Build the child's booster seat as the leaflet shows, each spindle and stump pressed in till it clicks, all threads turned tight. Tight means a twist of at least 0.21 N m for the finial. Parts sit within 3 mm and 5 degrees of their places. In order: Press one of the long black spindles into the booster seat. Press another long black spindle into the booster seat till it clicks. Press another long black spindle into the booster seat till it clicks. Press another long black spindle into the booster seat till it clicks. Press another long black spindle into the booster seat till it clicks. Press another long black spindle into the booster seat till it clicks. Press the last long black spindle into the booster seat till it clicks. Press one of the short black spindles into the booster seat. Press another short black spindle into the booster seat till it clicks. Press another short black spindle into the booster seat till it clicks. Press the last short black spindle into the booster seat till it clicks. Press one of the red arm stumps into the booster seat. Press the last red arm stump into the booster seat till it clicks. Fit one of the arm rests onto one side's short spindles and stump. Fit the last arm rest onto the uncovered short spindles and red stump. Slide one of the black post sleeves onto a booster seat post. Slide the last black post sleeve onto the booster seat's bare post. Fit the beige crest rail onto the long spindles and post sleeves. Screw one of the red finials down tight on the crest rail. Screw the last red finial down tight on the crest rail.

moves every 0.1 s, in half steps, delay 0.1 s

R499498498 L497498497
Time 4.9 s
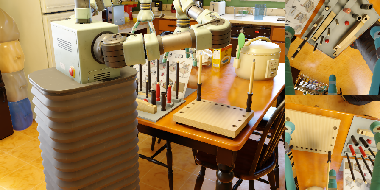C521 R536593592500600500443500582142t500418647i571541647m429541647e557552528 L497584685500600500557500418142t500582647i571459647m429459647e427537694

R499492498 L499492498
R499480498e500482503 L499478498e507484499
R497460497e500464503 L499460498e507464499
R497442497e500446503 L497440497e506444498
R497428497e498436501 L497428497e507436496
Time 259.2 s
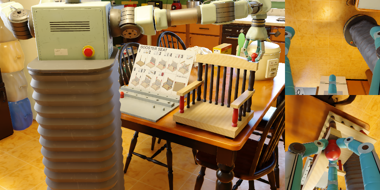C521 R623597607500600500419500441019t500483645i516508645m485509645e569538560 L364564685500600500600500497142t500582647i571459647m429459647e315518635

R495498497500654500500
R495498497500656500500
R495498497500656500500
R495498497500656500500
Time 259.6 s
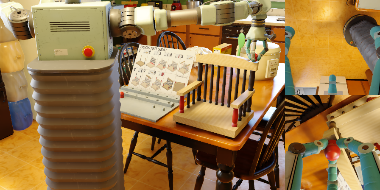C521 R623597607500600500401500513019t500482645i515508645m485509645e569539560 L364564685500600500600500497142t500582647i571459647m429459647e315518635

R495498497500654500500
R496498495500654500500e501514504
R496496495502654499500m522485486
R497496497502656499500
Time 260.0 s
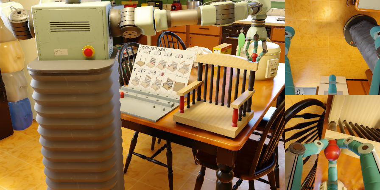C521 R623597607500600499447501585019t500483645i515508645m484509645e569539560 L364564685500600500600500497142t500582647i571459647m429459647e315518635

R496496495500656500500
R496498495500656500500t500514494i482491490m517489490
R496498495500654500500t500505498i494497497m506496497
R496496495500638500500t500499500i501500500m499500500
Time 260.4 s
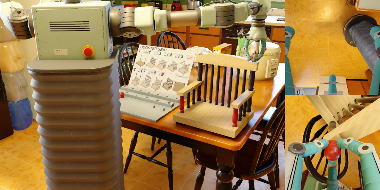C521 R623597607500600500531500595019t500483645i515509645m484509645e570541560 L364564685500600500600500497142t500582647i571459647m429459647e315518635

R496494495500558500500t500497500i502501500m498500500
R497490497500464500500t500496500i502501500m497500500
R497488497500390500500t500496500i502502500m497501500
R497486497500358500500t500494500i505503500m495503500e501504504
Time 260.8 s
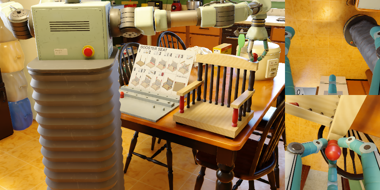C521 R623597606500600499570501571025t500480646i518510646m482510646e570541561 L364564685500600500600500497142t500582647i571459647m429459647e315518635

R496486498500350500500t500494501
R496486498500348500500i504502501m497502501
R496488498500348500500m498501501
R497488497500348500500t500499500
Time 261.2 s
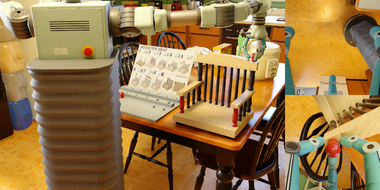C521 R623595606500600500496500600037t500473646i522513646m477513646e570540560 L364564685500600500600500497142t500582647i571459647m429459647e315518635

R497490497501348502500i501501500
R497492497500348500500
R497496497500348500500
R497496497500348500500
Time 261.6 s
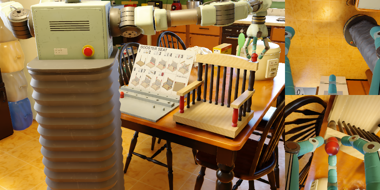C521 R623594606500600500422500562039t500472646i524514647m476513647e569539561 L364564685500600500600500497142t500582647i571459647m429459647e315518635

R497496497500348500500e500500506
R496496495500348500500
R496496498500348500500
R495496497500348500500
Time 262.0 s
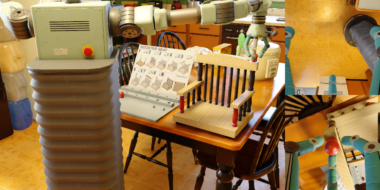C521 R623594606500600500405500470039t500472646i524514647m476513647e569538561 L364564685500600500600500497142t500582647i571459647m429459647e315518635

R497496497500350500500e498502501
R497498497500350500500
R497498497501348502500
R496498498500348500500
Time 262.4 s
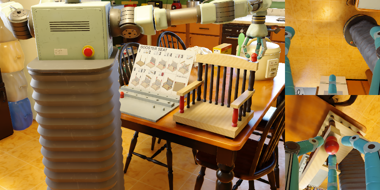C521 R623594606500600500460500408039t500472646i524514647m476513647e569537561 L364564685500600500600500497142t500582647i571459647m429459647e315518635

R496498498500348500500
R496496498500348500500
R497496497500348500500
R496496495501348502500t500504500i497498500m504498500e500498506
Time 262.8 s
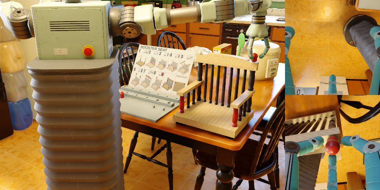C521 R623594607500600500534500406039t500472646i524514647m476513647e569536561 L364564685500600500600500497142t500582647i571459647m429459647e315518635

R496496495501348502500t500510500i491495500
R496498495501356502500t500507500m504498500
R497496497500396500500t500505500i496497500m504498500
Rt500499500i501500499m504498500
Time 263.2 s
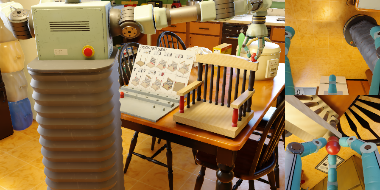C521 R623594607499600500593501464028t500479647i519512647m480512647e569535561 L364564685500600500600500497142t500582647i571459647m429459647e315518635

Rt500501500i498498499m502499500
Rt500511495i486491493m512493494
Rt500518491i477487488m520489488
R496498495t500518491i477487487m521488487
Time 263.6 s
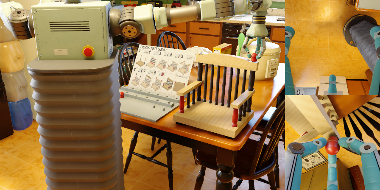C521 R623594607500600500599500488026t500479647i518511647m482510647e569534562 L364564685500600500600500497142t500582647i571459647m429459647e315518635

Ri479488488m519489489
Rt500516493
Ri480489489m519490490
R496494495502524499500m518490490
R496494495502570499500t500515493i481489489e502510499
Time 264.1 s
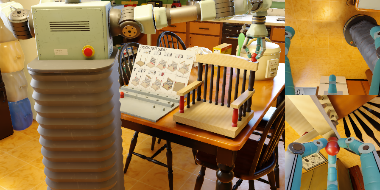C521 R623594607499600500599500488024t500481646i517510646m482510646e569534561 L364564685500600500600500497142t500582647i571459647m429459647e315518635

R496496495502616499500
R496496495500642500500
R496496495500650500500i481490490m517491490
R496496495499652498500t500517492i479489488m519489489
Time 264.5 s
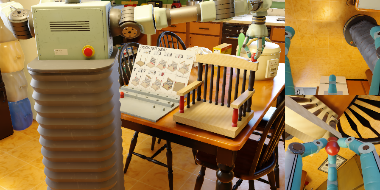C521 R623594607500600500574500433024t500480646i517510646m482510646e569535561 L364564685500600500600500497142t500582647i571459647m429459647e315518635

R496494495499654498500t500519491i476488486m522488487e500512503
R496494495500654500500t500521489i474486484m524486485
R495494494500654500500
R493494495500652500500t500520490
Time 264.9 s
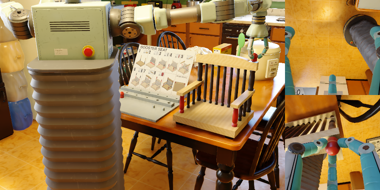C521 R624594607500600500507500400023t500481646i517510646m482510646e569536561 L364564685500600500600500497142t500582647i571459647m429459647e315518635

R493494495500652500500i475486485m524487485
R495494497500652500500
R495494497500652500500e501518504
R495494497500652500500
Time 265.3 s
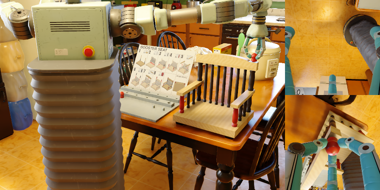C521 R624594607500600500429500430023t500481646i517510646m482510646e569537561 L364564685500600500600500497142t500582647i571459647m429459647e315518635

R495494497500652500500t500519490i476487485m523487486
R495496497500654500500
R495494497499654498500
R495494497499654498500
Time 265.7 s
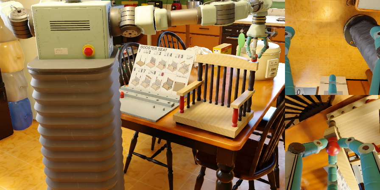C521 R624594607499600500400499508023t500481646i517510646m482510646e569539561 L364564685500600500600500497142t500582647i571459647m429459647e315518635

R495494497500652500500
R495494497502652499500
R495494497502652499500
R495494497502652499500
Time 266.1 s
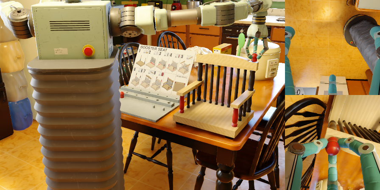C521 R623594606499600500442500582023t500481646i517510646m482510646e570539561 L364564685500600500600500497142t500582647i571459647m429459647e315518635

R496494498500652500500e500516506
R496494498500652500500
R496494498500654500500t500510496i487493494m512493494
R496494498500654500500t500501500i499500500m501500500
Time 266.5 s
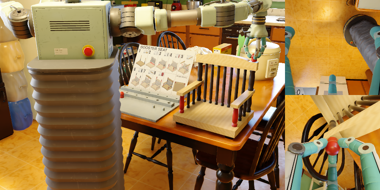C521 R623594607500600500524500597023t500481646i517510646m482510646e570540561 L364564685500600500600500497142t500582647i571459647m429459647e315518635

R497494497500602500500t500499500i501501500m499501500
R497496497500510500500t500498500i502501500m498501500
R497496497502420499500t500497499i502502499m497501499
R497498497502368499500t500494499i505503499m495503499
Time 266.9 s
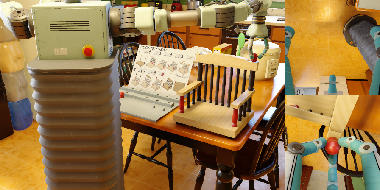C521 R623594607499600500576500564028t500478647i519511647m480512647e570541561 L364564685500600500600500497142t500582647i571459647m429459647e315518635

R496498495500352500500t500494500m495503500
R496498498500348500500t500496500m497502500
R496498498500348500500
R496496498500348500500e500504506
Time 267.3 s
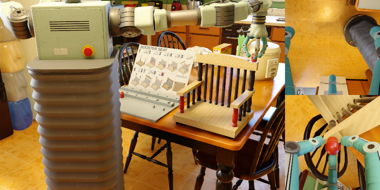C521 R623594607499600500510500600039t500472646i523514646m476514646e570540561 L364564685500600500600500497142t500582647i571459647m429459647e315518635

R496496498500348500500
R496496495500348500500
R497498497500348500500
R496498495500348500500
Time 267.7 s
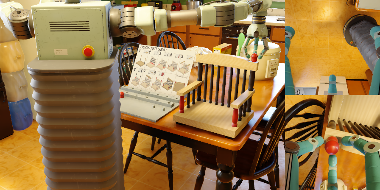C521 R623594607499600500431500572040t500472646i524514646m476514646e570540561 L364564685500600500600500497142t500582647i571459647m429459647e315518635

R497496497502348499500
R496496498502348499500
R497496497502350499500e501502502
R495496497500350500500
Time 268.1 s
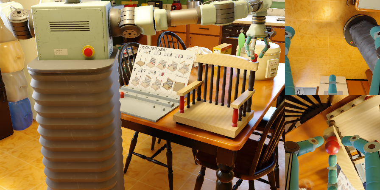C521 R623594607500600500401500483040t500472646i524514646m476514646e569538561 L364564685500600500600500497142t500582647i571459647m429459647e315518635

R497496497500350500500
R496498498500348500500
R497498497500348500500
R496498495500348500500
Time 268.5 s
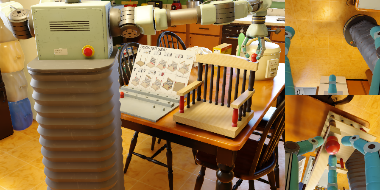C521 R623594607500600500439500421040t500472646i524514646m476514646e569538561 L364564685500600500600500497142t500582647i571459647m429459647e315518635

R496496495500348500500
R496496495500348500500
R496496498502348499500e501500502
R496496498502348499500
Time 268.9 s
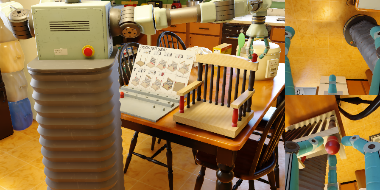C521 R623594607500600499531500405040t500472646i524514646m476514646e569535561 L364564685500600500600500497142t500582647i571459647m429459647e315518635

R497498497500348500500t500507500i493496500m506496500
R497496497500348500500t500511500i491495500m509495500
R497498497500374500500t500502499i497498499m502499499
R496496495500420500500t500511495i485491492m514492493
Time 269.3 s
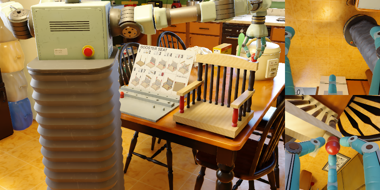C521 R623594607500600500588500452029t500478646i519512647m480512646e569535561 L364564685500600500600500497142t500582647i571459647m429459647e315518635

Rt500521489i474484482m527485483
R495496497t500528484i467480474m533481475
Ri468480475m532482476
hold
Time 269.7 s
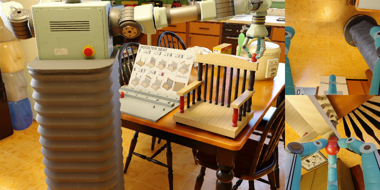C521 R623594607500600500599500485023t500481645i517510645m483510644e569534561 L364564685500600500600500497142t500582647i571459647m429459647e315518635

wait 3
R495494497
hold
hold
R493494495500548500500
R493494495500594500500
R495494497502636499500e503512503
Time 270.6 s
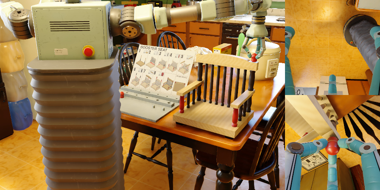C521 R623594607500600500598500481023t500481645i517510645m483510644e569534561 L364564685500600500600500497142t500582647i571459647m429459647e315518635

R495494497502648499500
R495494497502652499500
R493494495500650500500
R495494497500652500500
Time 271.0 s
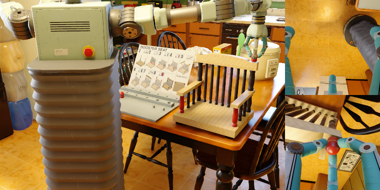C521 R623594607500600500556500417023t500481645i517510645m483510644e569535561 L364564685500600500600500497142t500582647i571459647m429459647e315518635

R495494497500652500500e501518504
R495494497502652499500m530481478
R495494497502652499500
R493496495500652500500
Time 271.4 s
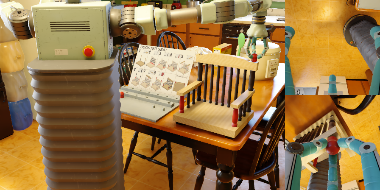C521 R623594607500600500474500404023t500481645i517509645m484510644e569537561 L364564685500600500600500497142t500582647i571459647m429459647e315518635

R493496495500652500500
R495496497500650500500
R495494497500650500500
R495494497500652500500
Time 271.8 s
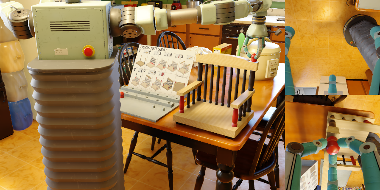C521 R623594607500600500410500457023t500481645i518509645m484510645e569538561 L364564685500600500600500497142t500582647i571459647m429459647e315518635

R495496497500652500500
R495496497500652500500i467482475m530480477e501514504
R495496497500652500500
R495496497500652500500
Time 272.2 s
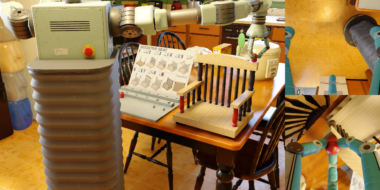C521 R623594607500600500408500540023t500481645i517509645m484510645e569538561 L364564685500600500600500497142t500582647i571459647m429459647e315518635

R495496497500652500500
R495496497500650500500
R495496497500650500500
R495496497500652500500
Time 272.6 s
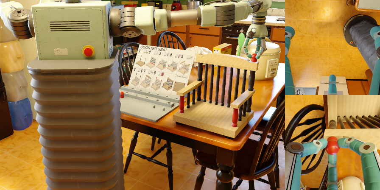C521 R623594607500600500471500596023t500481645i517509645m483510645e569540560 L364564685500600500600500497142t500582647i571459647m429459647e315518635

R495496497500652500500t500520490i474486483m524484484
R495496497500652500500t500507497i490495496m509494496
R495496497500636500500t500499500i501500500m499500500
R495496497500556500500t500498500i502501500m499501500e502514506
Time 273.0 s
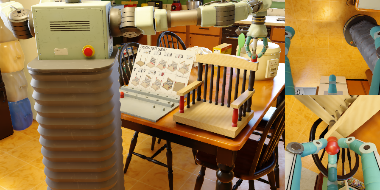C521 R623594607500600500553500585024t500480645i517510645m483510645e570540560 L364564685500600500600500497142t500582647i571459647m429459647e315518635

R495496497500462500500t500497500i502501500m498501500
R496496498500388500500t500497500i502501500
R497498497500358500500m499500499
R497498497500350500500
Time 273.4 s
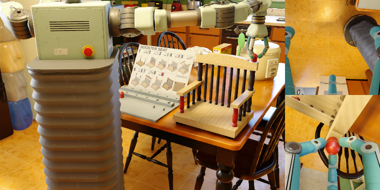C521 R623594607500600500557500582030t500477645i520511646m479512646e570541560 L364564685500600500600500497142t500582647i571459647m429459647e315518635

R497498497500348500500
R497496497500348500500
R497496497500348500500i500500499
R497496497500348500500t500499501i502501500m499501501
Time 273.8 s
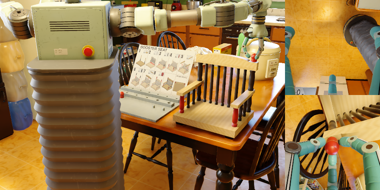C521 R623594607500600500476500597032t500476645i521512646m479512645e570540560 L364564685500600500600500497142t500582647i571459647m429459647e315518635

R497498497500348500500t500497501m498502501
R497496497500348500500i503502501m497502501
R497496497500350500500t500497501e500500506
R497496497500350500500
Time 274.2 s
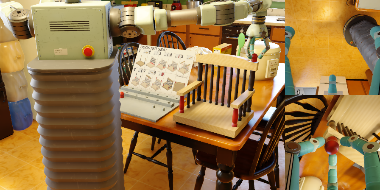C521 R623594607500600500411500545036t500474646i523513646m478513646e569539561 L364564685500600500600500497142t500582647i571459647m429459647e315518635

R495498497500348500500
R495498497500348500500
R495496497500348500500e499502498
R497496497500348500500
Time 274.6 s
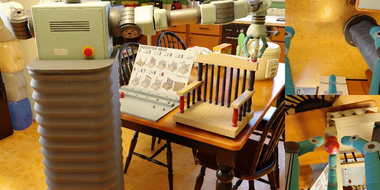C521 R623594607500600499412499452039t500472647i524514646m476514646e569537561 L364564685500600500600500497142t500582647i571459647m429459647e315518635

R497496497500348500500
R497498497500348500500
R497498497500348500500
R496496498500348500500
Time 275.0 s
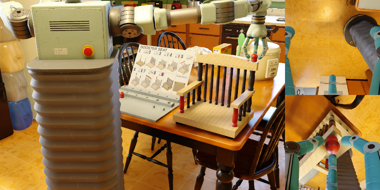C521 R623594607500600499469499405039t500472647i524514646m476514646e569537561 L364564685500600500600500497142t500582647i571459647m429459647e315518635

R496496498500348500500
R495496497501348502500
R496498495501348502500t500505500i497498500m502498501e498502501
R496496495500350500500i491495500m508495501
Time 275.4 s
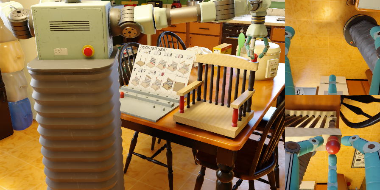C521 R623594607500600500561500421039t500472647i524514646m476514646e569535561 L364564685500600500600500497142t500582647i571459647m429459647e315518635

R497496497500358500500t500506500i494497500
R497496497500396500500t500506500i496498500m505497500
Rt500501500i498498499m502499499
Rt500506497i491493496m511495495
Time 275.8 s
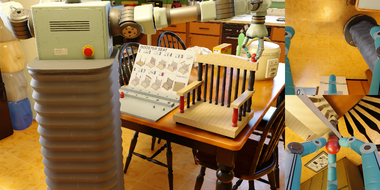C521 R623594607500600500598500482027t500479647i519512647m481510648e569535561 L364564685500600500600500497142t500582647i571459647m429459647e315518635

Rt500513493i482488490m520490489
Rm519491490
Ri482489489m519491489
R495496497500524500500t500513494i481488489m521490489
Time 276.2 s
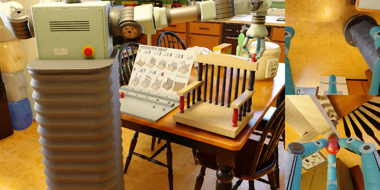C521 R623594606500600500599500486024t500481646i518511647m482509647e569535561 L364564685500600500600500497142t500582647i571459647m429459647e315518635

R496496498500570500500t500514493i480488488m521490488
R496496498502616499500i479488488m522490488
R496496498502642499500m521489488
R496496498502650499500t500515493i478487487m523488487
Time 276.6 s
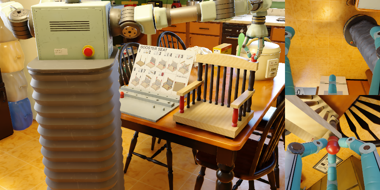C521 R623594607500600500586500449024t500481646i518511646m483509647e569535561 L364564685500600500600500497142t500582647i571459647m429459647e315518635

R496498498500652500500t500518491i475485484m526487484e502514506
R497498497500652500500t500520489i472484481m528485481
R497498497500652500500t500521489i471484480m529485480
R496498495500652500500t500520489
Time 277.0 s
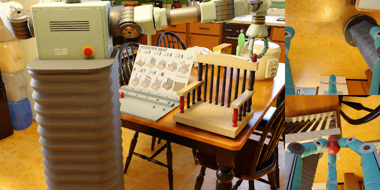C521 R623594607500600500517500402023t500481645i518511646m483509646e569536561 L364564685500600500600500497142t500582647i571459647m429459647e315518635

R496498495500652500500e503518503
R496498495500652500500
R496498495500652500500
R496498495500652500500t500521488i470484479
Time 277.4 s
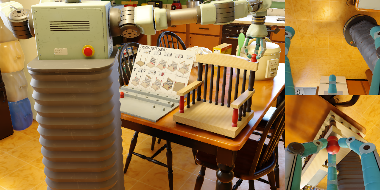C521 R623594607500600500437500423023t500481645i518510646m483509646e569538560 L364564686500600500600500497142t500582647i571459647m429459647e315518635

R496498495500652500500m529485479
R495498497500652500500
R495498497500652500500t500522488i469483479m530484479
R495498497498652501500t500523488i468483478m531484478
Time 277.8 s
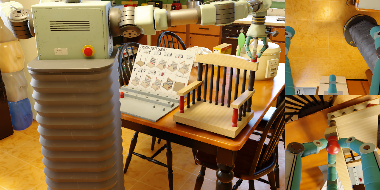C521 R623594607500600500400500498023t500481645i517511646m483508646e569538560 L364564685500600500600500497142t500582647i571459647m429459647e315518635

R495498497498652501500t500523487i468483477
R495498497500652500500
R495498497500652500500
R493498495502652499500
